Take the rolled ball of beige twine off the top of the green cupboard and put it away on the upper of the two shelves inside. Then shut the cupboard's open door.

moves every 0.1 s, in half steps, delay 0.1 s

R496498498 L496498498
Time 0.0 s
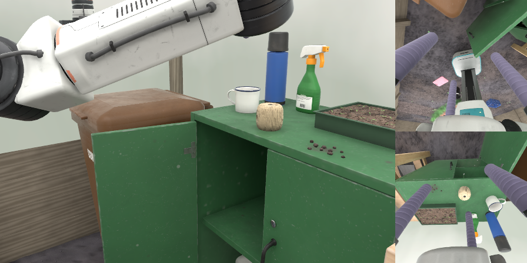C517 R522507466500600500402500521116e517487378 L412529534500600500598500479116e346455461

R503506504497494496500
R509520512495484493500
R515532519491476491500
R519538524489472487500
R521538525489470487500
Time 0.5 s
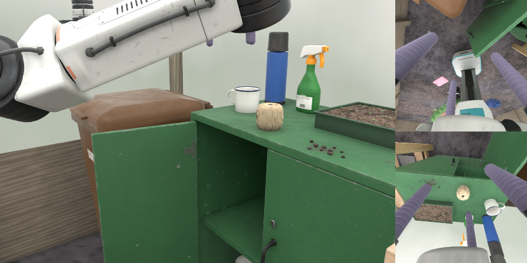C517 R526514470507600494400508504116e517485382 L412529534500600500598500480116e346456461

R519538524491470488500
R519538524491470488500
R521538525489470487500
R521538525489472487500
R521538525492472486500
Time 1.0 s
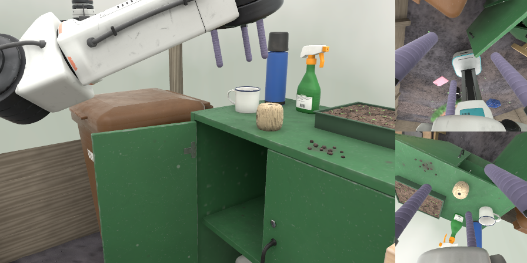C517 R532525478521597487405517474116e516484390 L412528534500600500598500480116e346455461

R520538527492470486500
R518538526491470488500
R521536525491470488500
R520536527491472488500
R520536527491472488500
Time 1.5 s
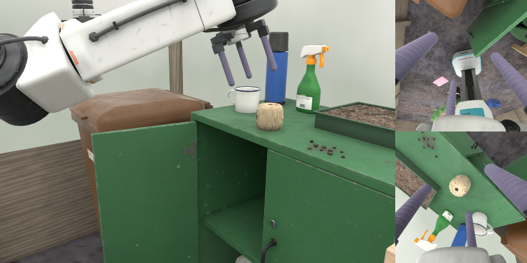C517 R538536485536592485418523447116e515485396 L412529534500600500598500480116e346455461

R520536527489470487500
R518534526491472488500
R515530522492476489500
R511518513497484494500
R503504504499494497500
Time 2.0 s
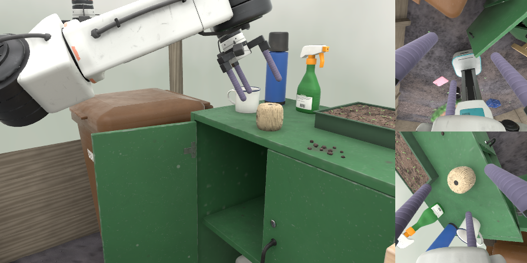C517 R544546492548587487435524428116e514487402 L412529534500600500598500480116e346455461

hold
hold
hold
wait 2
R496494495
hold
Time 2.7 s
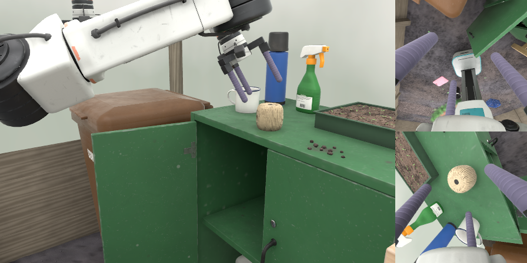C517 R544546492548587487436525428116e514487401 L412529534500600500598500480116e346455461

hold
hold
R506514497
R517534493501500498497
R528552490
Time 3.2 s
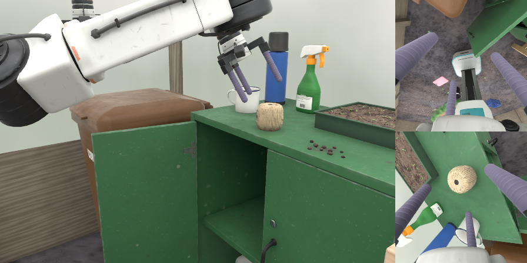C517 R545548492548587487436525428116e515489401 L412529534500600500598500480116e346455461

R533560490500498500495
R530554491
R523544492500500500497
R517532493
R513524493
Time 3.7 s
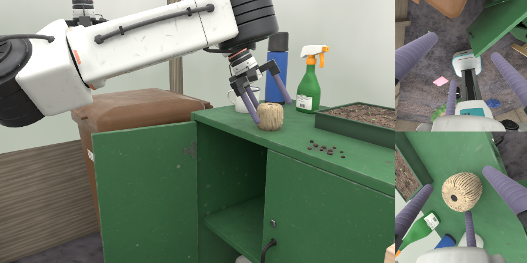C517 R553563490548587487436524427108e517496400 L412529534500600500598500480116e346455461

R506512497
R501502498
hold
R496496498500500500460
R496496498500500500460
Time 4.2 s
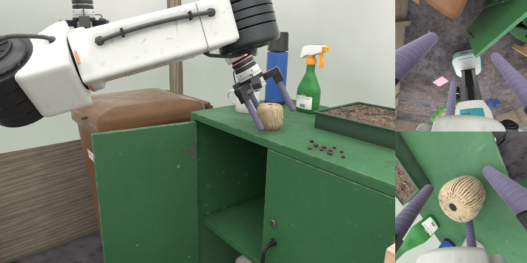C517 R555565489548587487436525427108e518497400 L412529534500600500598500480116e346455461

R497496496500500500460
hold
R498498499501500498460
R498498499501500498490
R496498498500500500490
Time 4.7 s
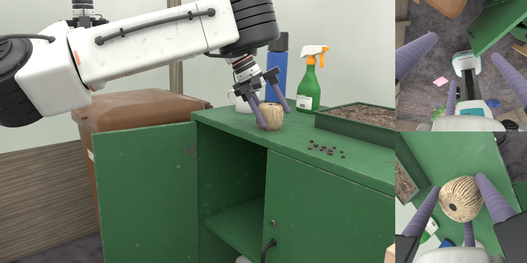C517 R555565489548587487436525427078e518497399 L412529534500600500598500480116e346455461

R496498498500500500490
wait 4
R495476497
R489456494500498500500
R463448484500494500500
R436456472500490500500
